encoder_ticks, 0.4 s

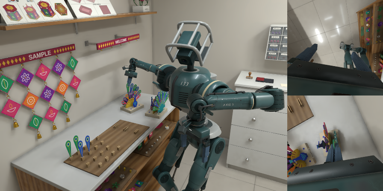R joints 108 125 -87 59 -85 97 -82, 64 -752 973, 37 12 -92, 29 -96 0, 1. L joints -7 109 17 111 111 -91 25, 362 408 1081, 0 0 -100, 0 -100 0, 110. Torso joints 397. Base. Camera 908 971 1632, -46 -80 -37, -86 51 -3
3276,3473,1055,2715,1082,3150,1115,1,1964,3289,2239,3312,3309,1010,2338,110,397,0,0,2048

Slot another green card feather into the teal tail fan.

3285,3476,1035,2712,1083,3137,1108,0,1963,3289,2240,3313,3309,1010,2338,110,397,0,0,2048
